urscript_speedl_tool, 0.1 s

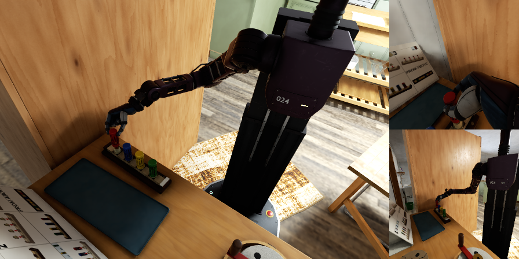R -239 608 594, -14 61 -78, -99 0 17, 13, tips 13 21 104, 13 55 106, 5 38 53, -8 36 47, -18 35 43. Base. Camera 739, 6 69 72, 100 -8 0

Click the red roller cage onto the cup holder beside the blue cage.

speedl(in_tool([-0.013, 0.008, 0.021, 0.00, 0.00, 0.00]), a=5)
rq_move(255)
set_thumb([0.000, 0.000, 0.000])
set_index([0.000, 0.000, 0.000])
set_middle([0.000, 0.000, 0.000])
set_ring([0.000, 0.000, 0.000])
set_little([0.000, 0.000, 0.000])
set_base([0.000, 0.000, 0.00])
